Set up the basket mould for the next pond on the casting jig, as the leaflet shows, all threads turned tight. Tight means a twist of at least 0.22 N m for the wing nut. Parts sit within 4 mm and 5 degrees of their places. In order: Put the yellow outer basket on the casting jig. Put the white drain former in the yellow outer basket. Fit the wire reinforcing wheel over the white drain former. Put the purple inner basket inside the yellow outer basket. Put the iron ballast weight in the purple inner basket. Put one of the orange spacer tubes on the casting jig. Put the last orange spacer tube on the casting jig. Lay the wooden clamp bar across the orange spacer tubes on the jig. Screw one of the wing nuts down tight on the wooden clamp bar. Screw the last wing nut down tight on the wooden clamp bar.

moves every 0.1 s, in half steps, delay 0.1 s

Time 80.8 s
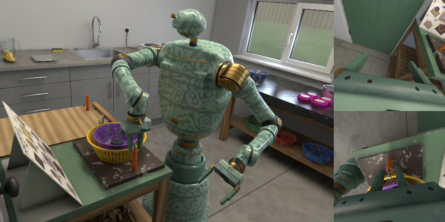C523 R481639470501600500419501441030e456570537 L557661442428548449437487577110e639624527

R464440547
R442466573502498500503e421474563
R431480586
R429486588
R429490590
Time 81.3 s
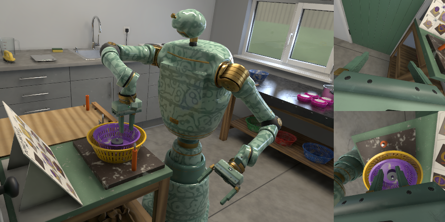C523 R471625483501600500420500440033e441560548 L557661442428548449437487577110e639624527

R427490590502498500500
R427490590
R427492592502498500503
R427494592
R427500590
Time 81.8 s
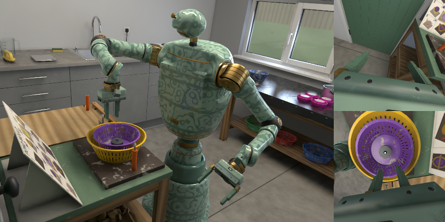C523 R452622506501600500421500439036e424556572 L557661442428548449437487577110e639624527

R427506590502498500500
R431512588
R436518581
R447518566
R460514549
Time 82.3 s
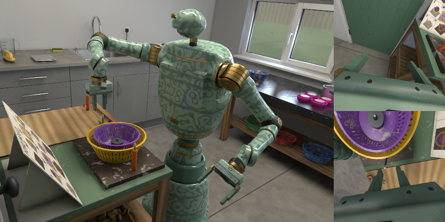C523 R433624528501600500421500438036e417557598 L557661442428548449437487577110e639624527

R476508528
R491504513
hold
hold
R500498500
B499498499
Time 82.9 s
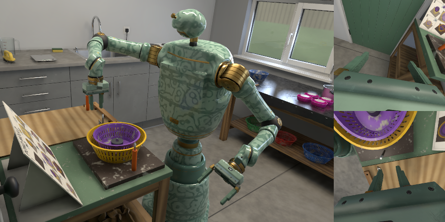C523 R427626535501600500421501438036e417558605 L557661442428548449437487577110e639624527

B495492497
B490483494
B485474490
B481468487
B478463486
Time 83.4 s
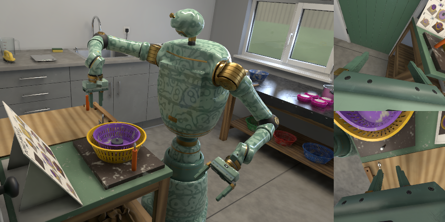C523 R425626544500600501420501440036e415558614 L553662448428548451438487578110e636624532

B476461485
B476460485
R500500502 B477462485
B480466487
B484473490
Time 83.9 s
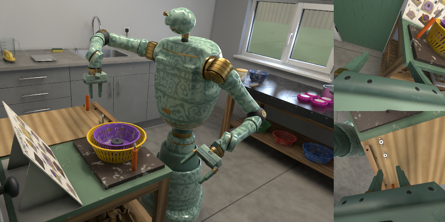C523 R417626574501600500417501444036e411558644 L539661472425548454443487581110e628624550

B489482493
R502498496500498500500 B494491496
hold
hold
hold
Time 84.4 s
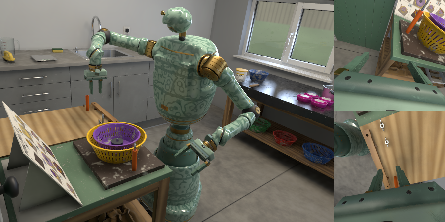C523 R414626586501600500416501445036e410558657 L534661481424548456444487582110e624624558

hold
R498498504
R491490515
R482484532500500500503
R468502553
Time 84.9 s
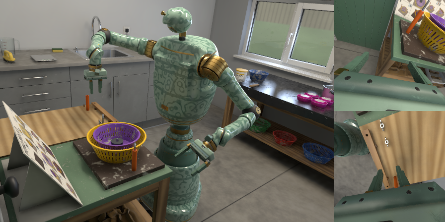C523 R414626586501600500416501445036e410558658 L534661481424548456444487582110e624624558

R457526568
R450542578
R450546582500498502500
R452544578
R456538572
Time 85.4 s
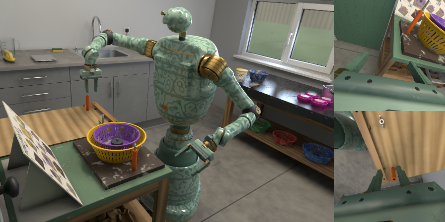C523 R402632604500600500417500445039e413562674 L534661481424548456445487582110e624624558

R464528555
R477518538
R489508519
hold
hold
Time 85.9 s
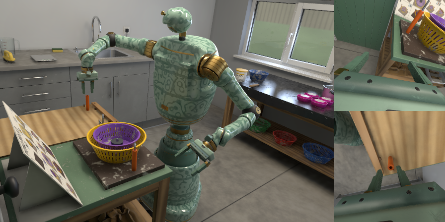C523 R394639617500600500417500445039e417566684 L534661481424548456445487582110e624624558

hold
hold
R498512494
R495526490
R495534492
R498536498
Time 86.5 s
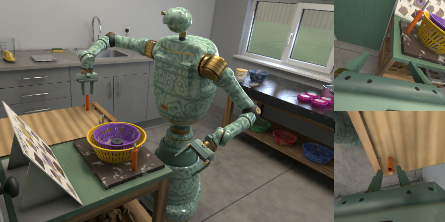C523 R393641616500600500417500445039e416567682 L534661481424548456444487582110e624624558

R502530500
R502522502
R500512500
hold
hold
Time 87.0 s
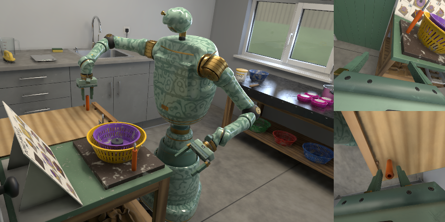C523 R393649616500600500417500445039e415569680 L534661481424548456444487582110e624624558

R500498502500500500469
hold
hold
hold
hold
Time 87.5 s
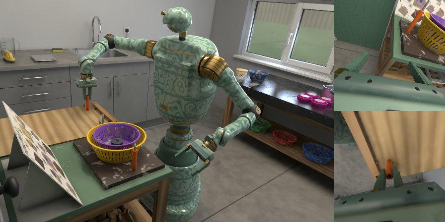C523 R393649616500600500417500445019e415569680 L534661481424548456444487582110e624624558

hold
R500480500500500500505
R502460498
R509444483
R517436467e492474479
R529444441e485470457
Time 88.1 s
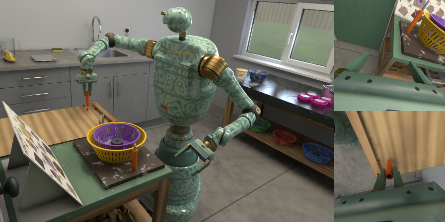C523 R394640614500600500417500445019e416567681 L534661481424548456445487582110e624624558

R540454421500498500500
R543458412
R543456412500498500500
R543456414
R543456412
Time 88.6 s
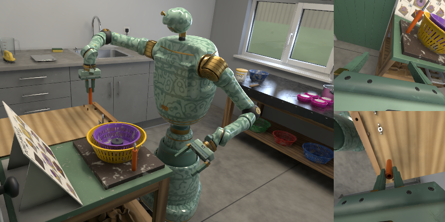C523 R403629595500600500417500444019e411560665 L534661481424548456444487582110e624624558

R543456412498498500500
R543456412
R541458414
R541456414500498500500
R543456412
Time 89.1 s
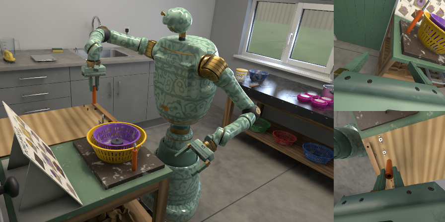C523 R415617572500600500418500443019e411554644 L534661481424548456444487582110e624624558

R543456412498498500500
R543458412498498500500
R541464414
R542486418498498500500
R536506427
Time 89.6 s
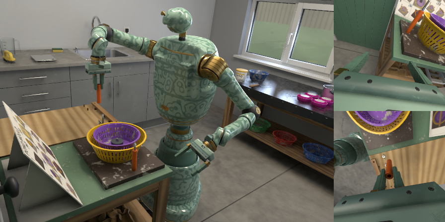C523 R428606547500600500419500441019e418548621 L534661481424548456444487582110e624624558

R526516444
R517516463
R509510483
hold
R500500502
